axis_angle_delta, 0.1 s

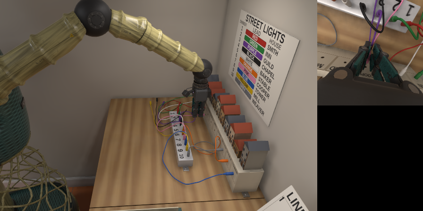R 951 -153 83, 3 0 -100, 25 97 1, 9. Base. Camera 483 -939 718, 27 79 -55, 95 -32 1

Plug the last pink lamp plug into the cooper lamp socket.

position: 0.6 -0.1 0.0; rotation: 0.31 -0.94 0.12 0.1; gripper: 0.0
base: 0.0 0.0 0.0
